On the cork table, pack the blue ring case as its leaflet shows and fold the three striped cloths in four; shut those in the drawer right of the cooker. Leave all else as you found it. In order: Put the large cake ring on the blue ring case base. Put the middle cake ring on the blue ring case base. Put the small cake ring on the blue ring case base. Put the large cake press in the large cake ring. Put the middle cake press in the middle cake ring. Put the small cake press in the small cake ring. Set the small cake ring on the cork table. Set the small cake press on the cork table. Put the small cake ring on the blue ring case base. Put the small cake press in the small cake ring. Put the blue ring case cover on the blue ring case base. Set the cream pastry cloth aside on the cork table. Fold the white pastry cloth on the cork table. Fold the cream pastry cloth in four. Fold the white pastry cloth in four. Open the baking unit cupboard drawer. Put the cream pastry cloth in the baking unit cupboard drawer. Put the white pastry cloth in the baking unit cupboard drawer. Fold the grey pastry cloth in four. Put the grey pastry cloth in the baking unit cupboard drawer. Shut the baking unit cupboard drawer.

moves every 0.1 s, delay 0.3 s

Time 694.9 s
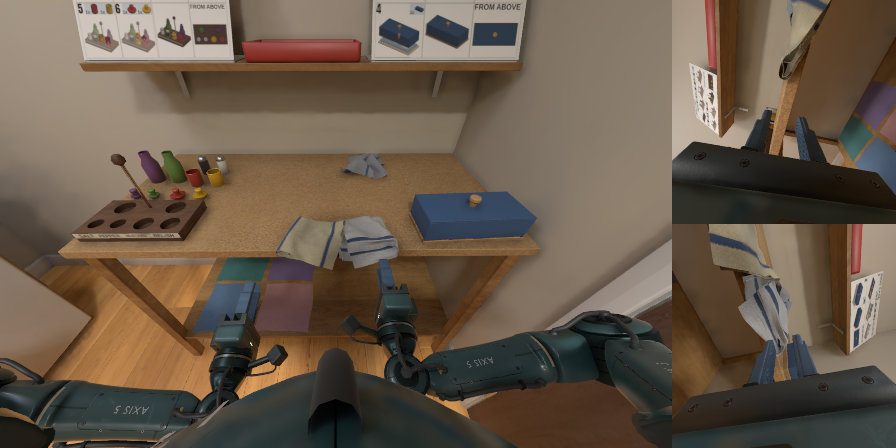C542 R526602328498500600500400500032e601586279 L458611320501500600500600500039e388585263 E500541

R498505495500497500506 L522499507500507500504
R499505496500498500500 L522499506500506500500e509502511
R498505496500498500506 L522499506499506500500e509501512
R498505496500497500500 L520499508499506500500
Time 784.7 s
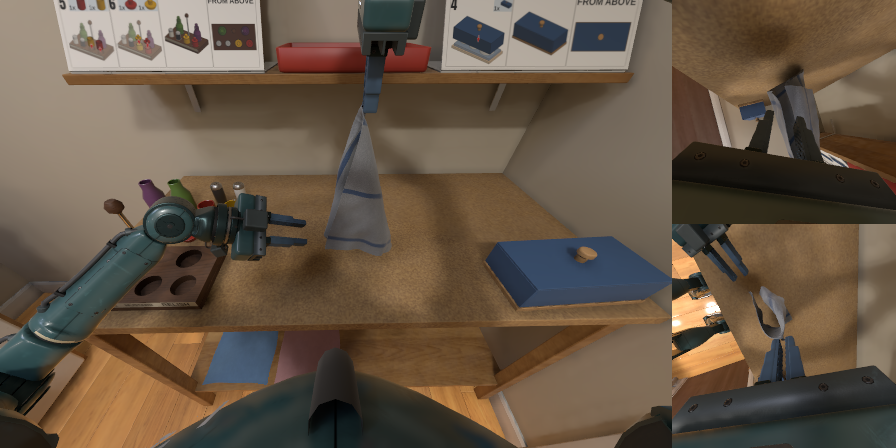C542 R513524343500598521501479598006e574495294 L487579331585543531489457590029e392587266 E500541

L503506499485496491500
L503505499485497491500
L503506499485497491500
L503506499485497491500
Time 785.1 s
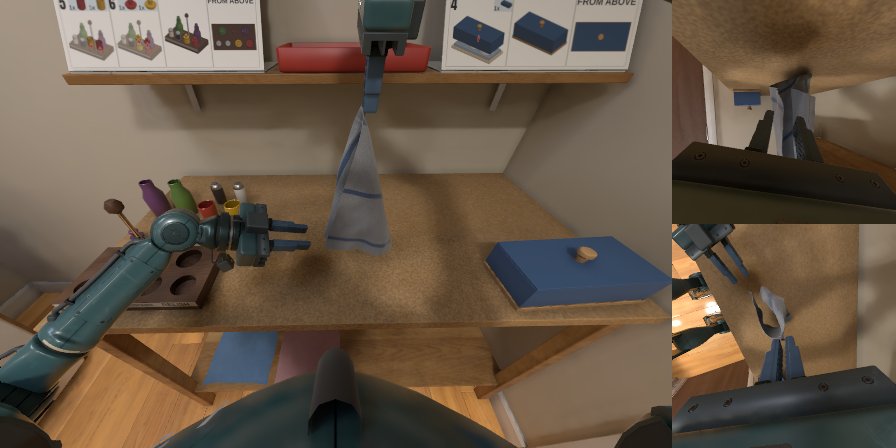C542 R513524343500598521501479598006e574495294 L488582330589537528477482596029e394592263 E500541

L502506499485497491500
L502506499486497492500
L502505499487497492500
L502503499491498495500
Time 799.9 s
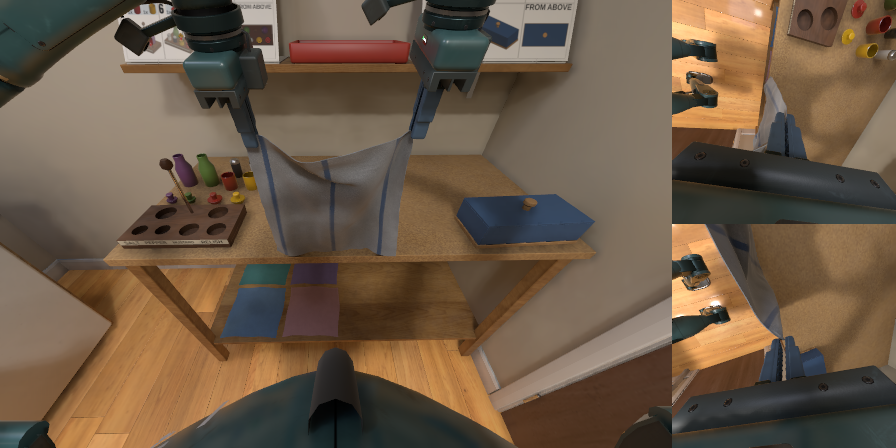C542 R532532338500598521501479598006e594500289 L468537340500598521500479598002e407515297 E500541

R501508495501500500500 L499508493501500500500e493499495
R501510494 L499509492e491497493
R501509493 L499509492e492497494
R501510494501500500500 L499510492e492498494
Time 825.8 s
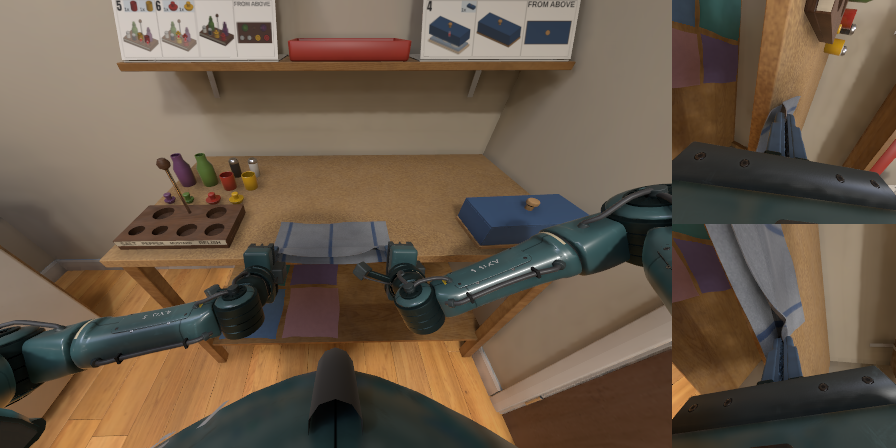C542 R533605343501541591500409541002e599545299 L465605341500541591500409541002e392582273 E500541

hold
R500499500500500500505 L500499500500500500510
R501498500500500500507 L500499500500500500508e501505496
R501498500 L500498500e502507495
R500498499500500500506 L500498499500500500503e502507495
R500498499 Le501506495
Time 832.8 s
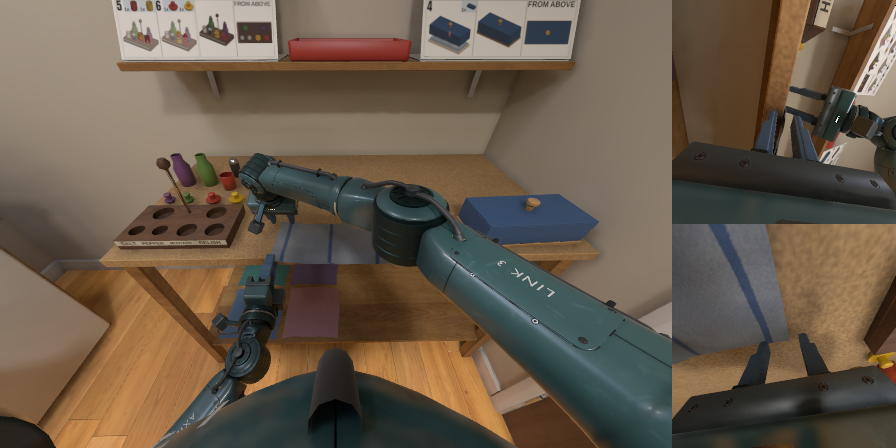C542 R463604370500591542400500501041e524547302 L464607338500497600500400497020e422614221 E500541

L500496500e508501496
R500502500500500500495 L500496500500500500497e508501496
L500496500e508501496
R501502500500500500494 L500497500e508501496
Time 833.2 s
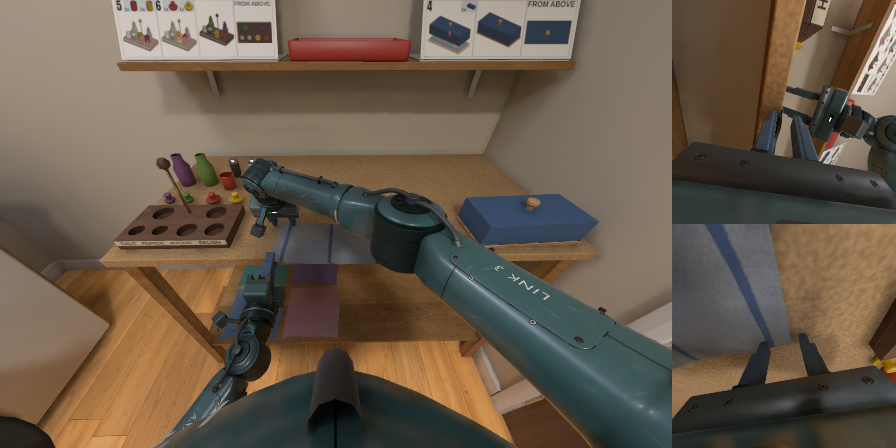C542 R464606370500590543400500500041e524550302 L464606339500496600500400496020e425614220 E500541

R501502500 L500497501e507501497
R501502500499500500496 L500496501e507501497
R502502500 L499497501e508501498
R501502500500500501496 L500500502e509501498
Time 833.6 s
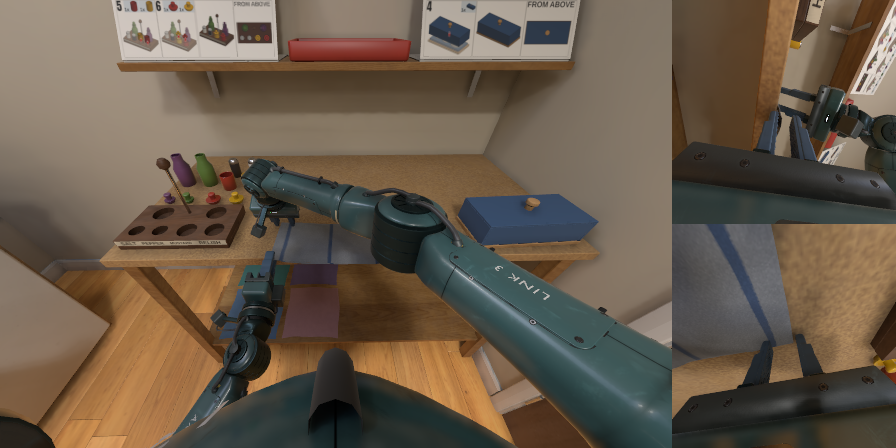C542 R464606371500590543400500501033e524550302 L465604339500496600500400496017e428615218 E500541

R502502500 L500501503e509501499
R502502500500500500496 L500501503499500500497e509501499
R502502500 L499501504e509502500
R502502500499500500496 L499501505e510502501
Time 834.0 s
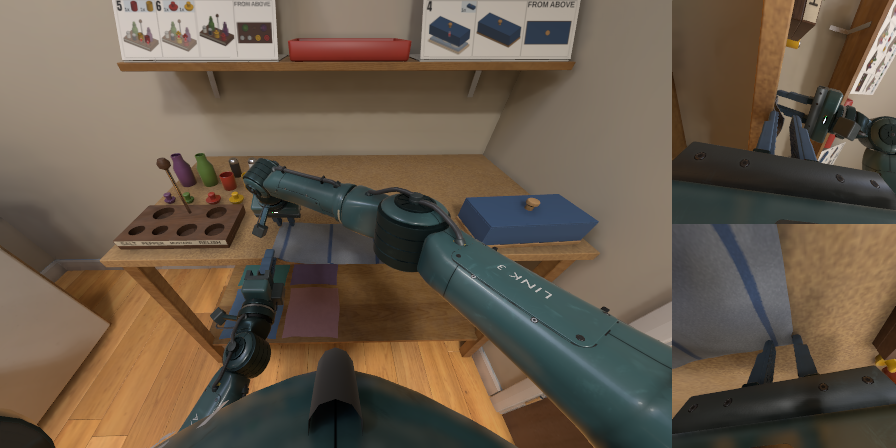C542 R465606371500590543400500501025e525550303 L465603339500496600500400496017e431615217 E500541

R503502500 L499501506e510501502
R503502500500500500496 L499501507e510501503
R503502500 L499501508e510502504
R502502501 L499501509e509502505
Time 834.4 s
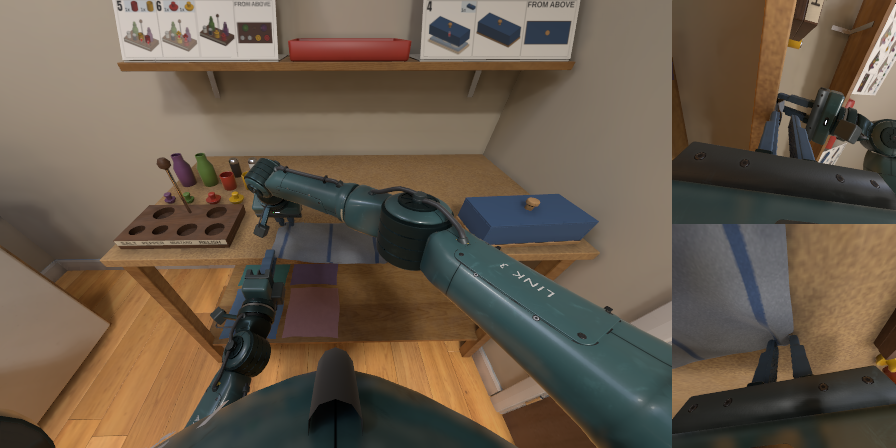C541 R465606371500591543400500501018e526550303 L465603340501497600500400497014e435615216 E500541

R502502501
hold
hold
hold
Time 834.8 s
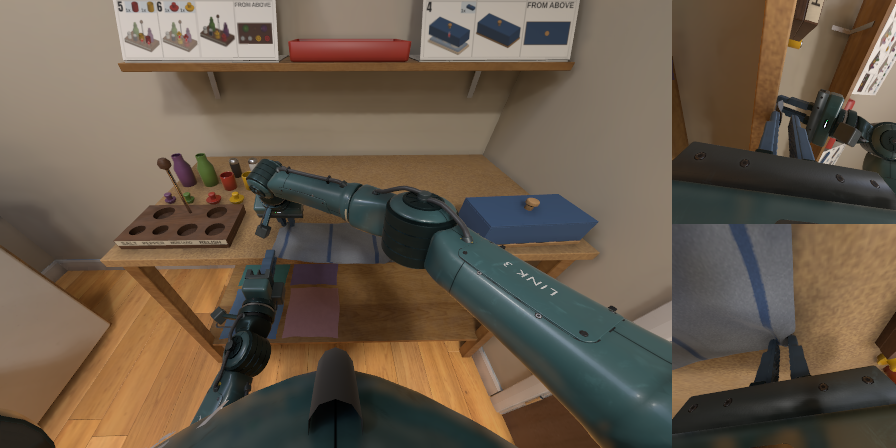C541 R466606371500590543400500501014e528550304 L465603340501497600500400497014e438615215 E500541

L500501505
L500501500
L500501496e501498494
L500501491e496498492
L500500489e494497490
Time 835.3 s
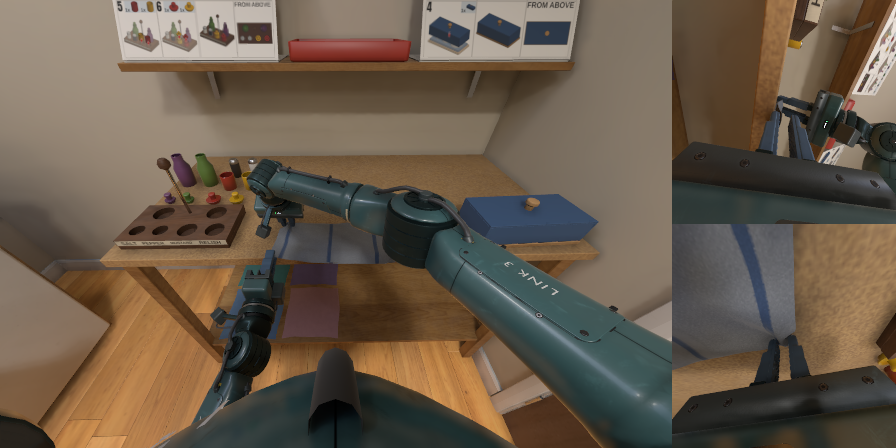C541 R466606370500590543400500501014e528550304 L465603340500497600500400497014e439615215 E500541

R501502502500500500493 L501501489500500500503e494497491
R501501501500500500493 L501502493e494498495
R501500501 L501505498e495499499
R500501501500500500495 L501508500e495499501
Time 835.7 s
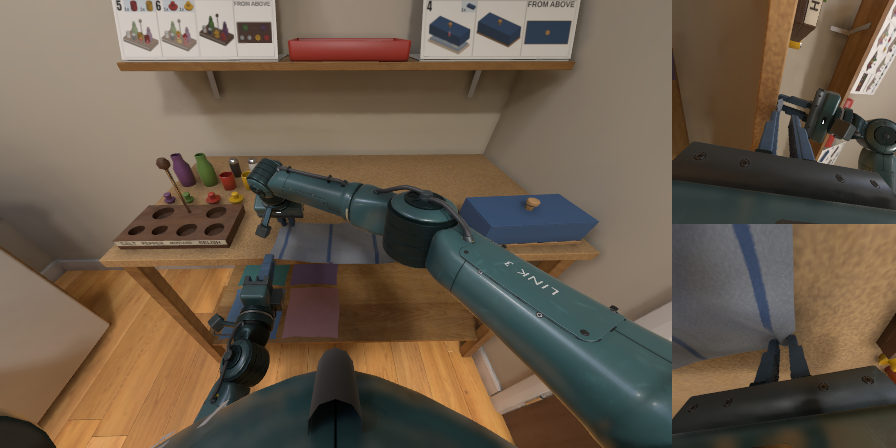C542 R466606370500590543400500501009e528550304 L465604335500497600500400497017e437614210 E500541

L501507500500500500504e495500501
L501507500e497500500
L500507500
hold
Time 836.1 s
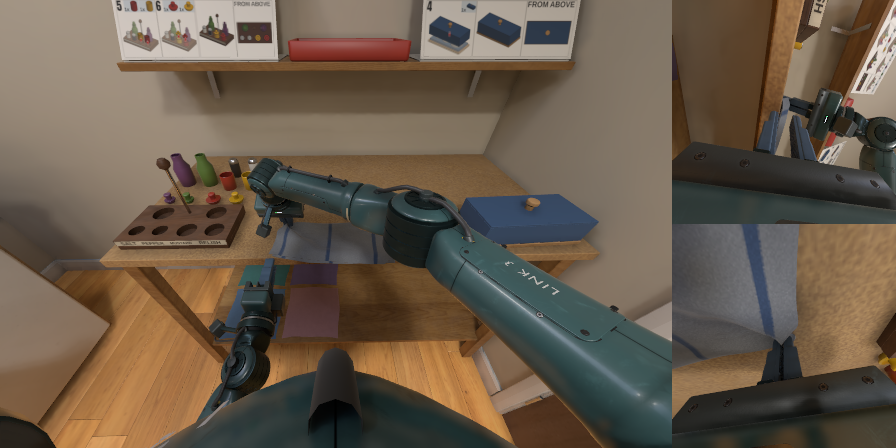C542 R467606370500590543400500501002e528550304 L465606334500497600500400497021e435614210 E500541

hold
hold
hold
hold
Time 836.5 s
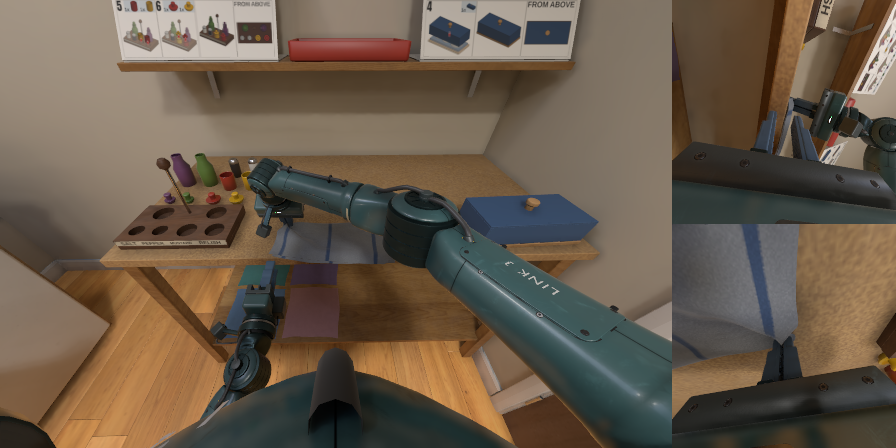C542 R467606370500590543400500501002e528550304 L465608334500497600500400497021e435614210 E500541

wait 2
L504500500498502500500
L510500499496505500500
L512500499495506500500
L513500499494506500503
L513499499494506501500
L514500498495506501500
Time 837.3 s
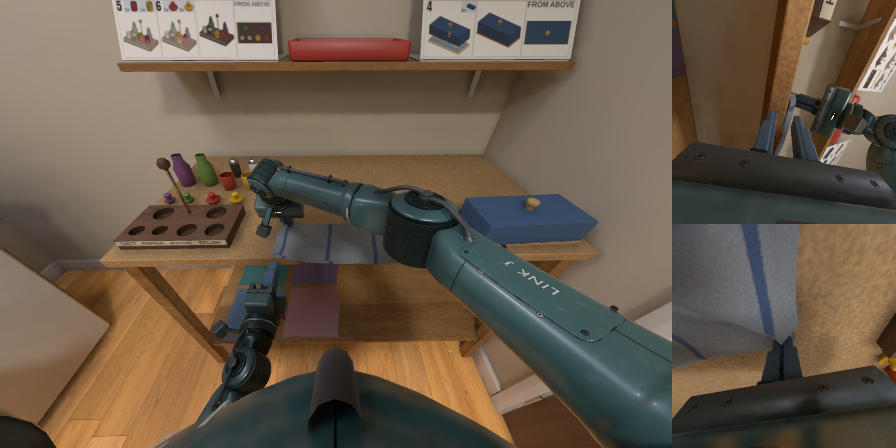C542 R467606370500590543400500501002e528550304 L468608334506502600500400502021e432614211 E500541

L515501499496506500500
L516500500496505500500
L516500501497504501500
L517501500497504501500
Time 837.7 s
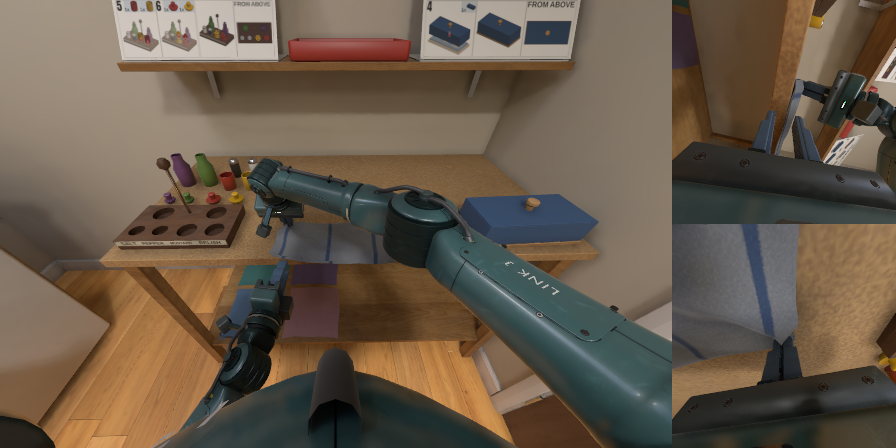C542 R467606370500590543400500501002e528550304 L474608333514509599501400509024e425614216 E500541

L518501500497505500500
L518500501497505500500
L516500502497504500500
L514500503497504501500e496501516
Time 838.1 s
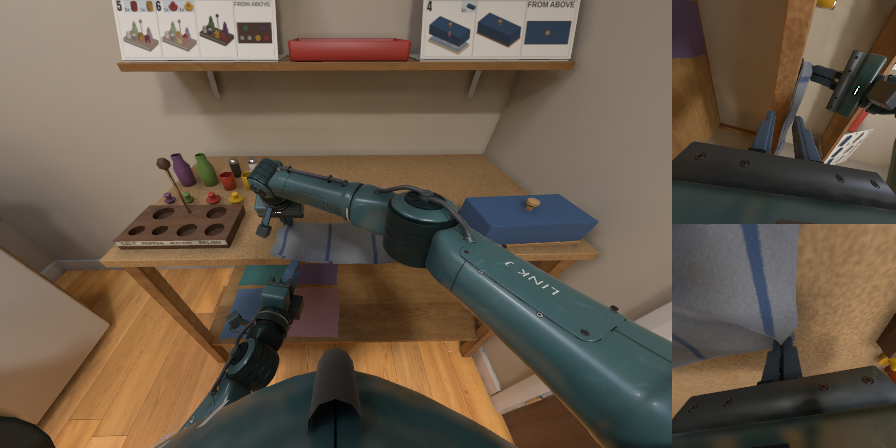C542 R467606370500590543400500501002e528550304 L481608333521514597503401513024e424614221 E500541

L511500504e498501514
L508500505
L505500506
L503499507
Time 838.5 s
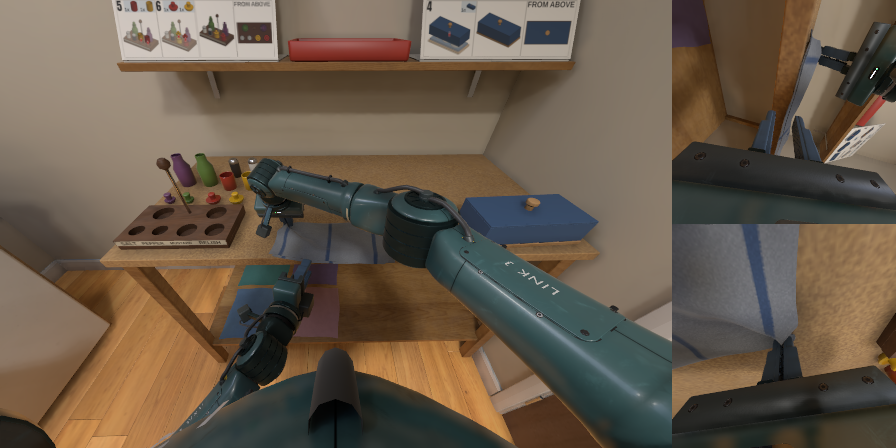C542 R467606370500590543400500501002e529550304 L488608334526517595505402517024e424615227 E500541

L503500507
L503500507500500500497
L502500507
L502500506
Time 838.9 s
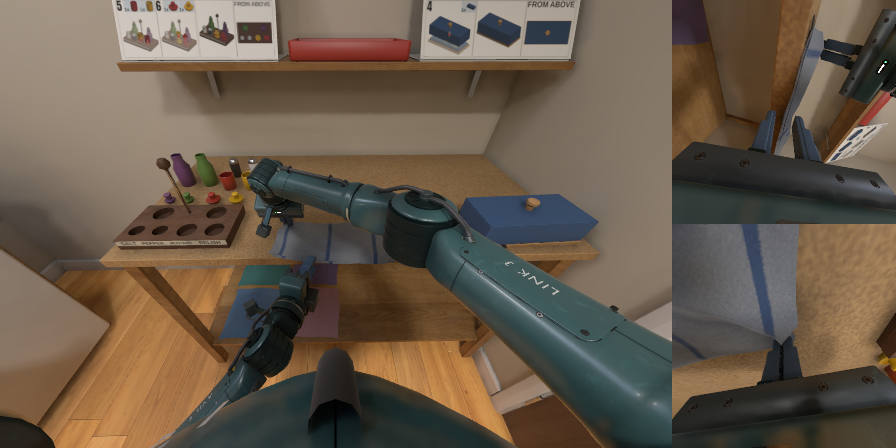C542 R467606370500590543400500501002e528550304 L489608336526517595505401517024e425615229 E500541

L501500504
L501500503
hold
L500500500500500499497
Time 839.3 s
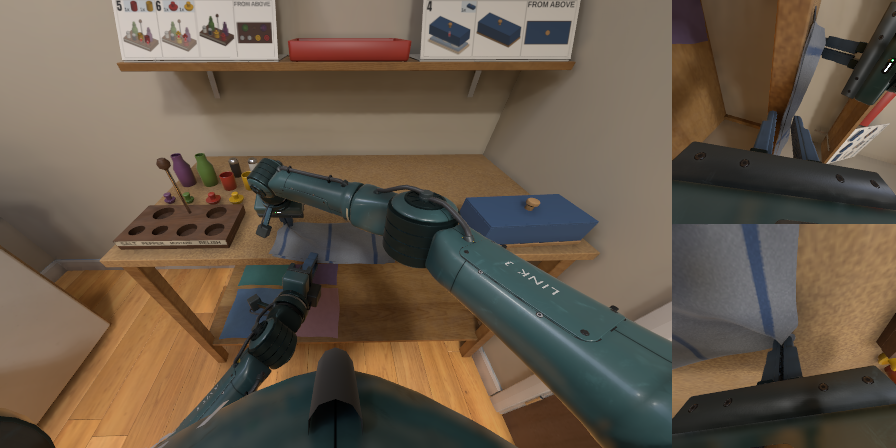C542 R467606370500590543400500501002e528550304 L490608339526517595505401516021e427616232 E500541

L500500500500500499495
L500499501
hold
L500499501500500500497
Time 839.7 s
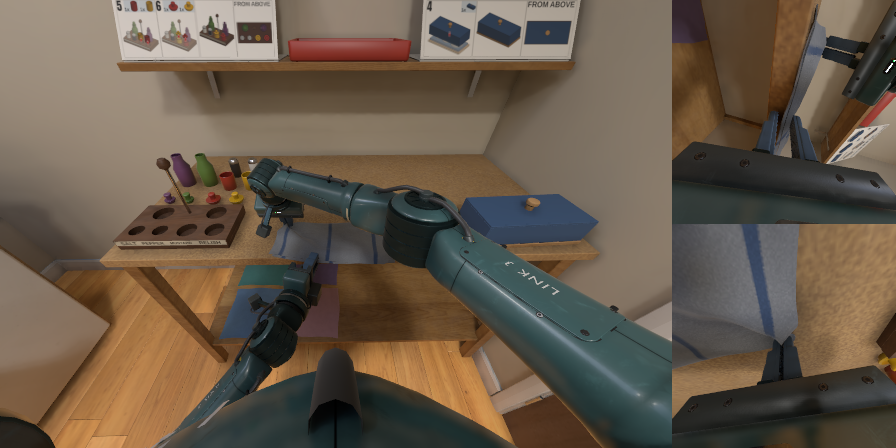C542 R467606370500590543400500501002e528550304 L490608339526517595504401516017e427616232 E500541

hold
hold
hold
L500498501500500500486
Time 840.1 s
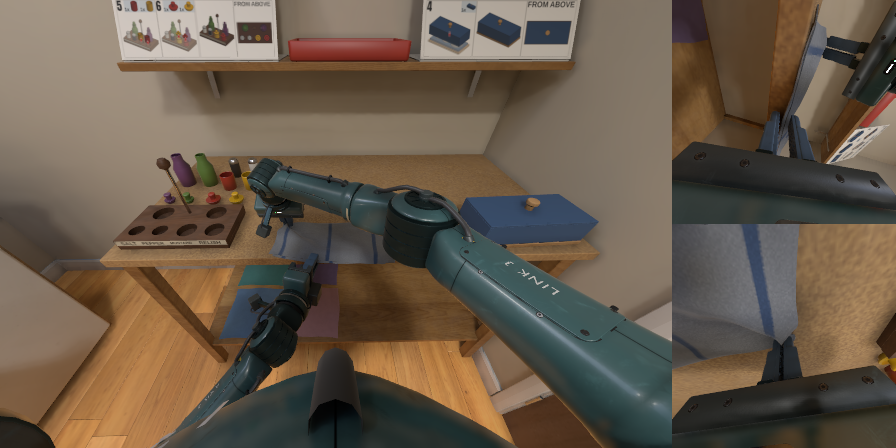C542 R467606370500590543400500501002e528550304 L490608339526517595504402517014e427616232 E500541

hold
hold
R500501501
hold
hold
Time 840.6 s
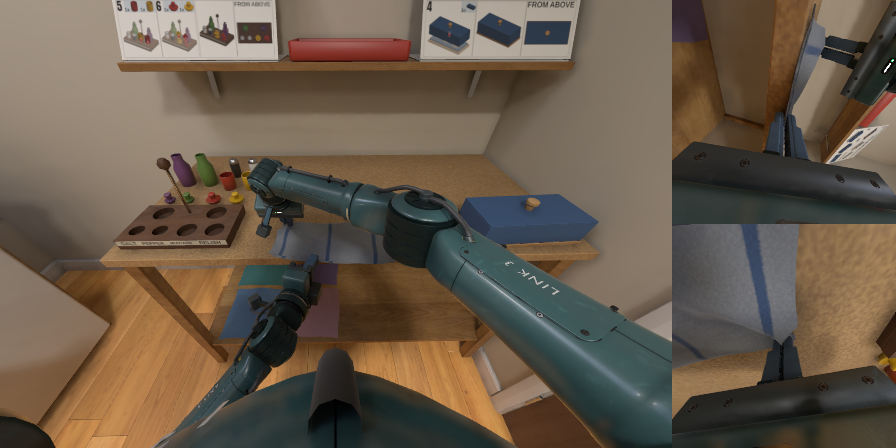C541 R467606370500590543400500501002e528550304 L490607339526517595504401517002e427616233 E500541

R500499498 L500502500
R500498496 L500502498
R500498494 L500503495
R499498494 L500503494
R499499494 L500502494
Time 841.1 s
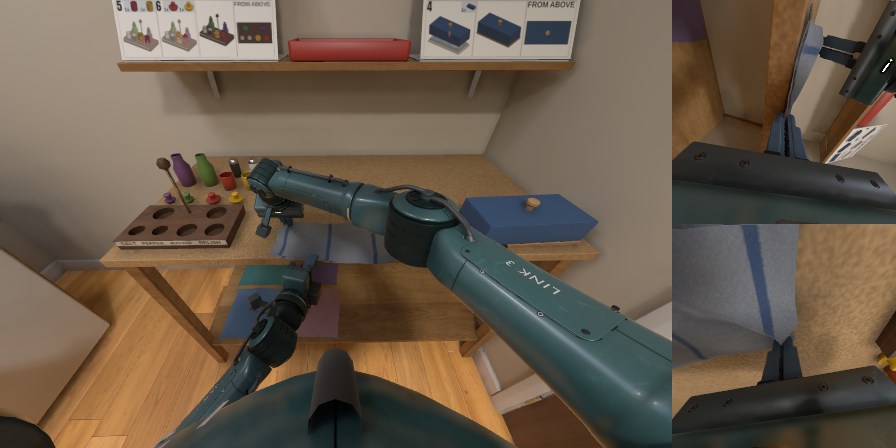C542 R467606370500590543400500501002e529550304 L490607339526517595504401516002e427616232 E500541

R500500494 L500502493
R500500494 L500503493e495499496
R499500494 L500503493e495499497
R499500494 L500502494e497499496
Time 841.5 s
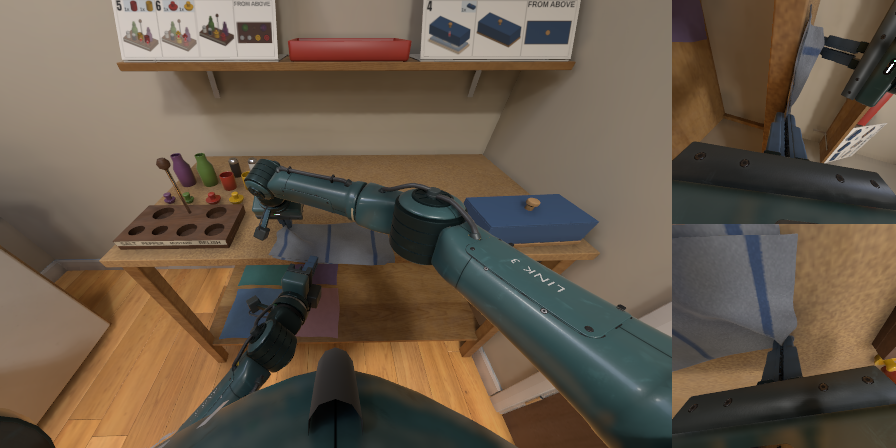C542 R466605367500590543400500501002e531550305 L490607337526517595504401516002e427616230 E500541

R499500494 L500502493e499500494
R499500494 L500502494e499500494
R500500494 L500501495
R500500494 L500500495
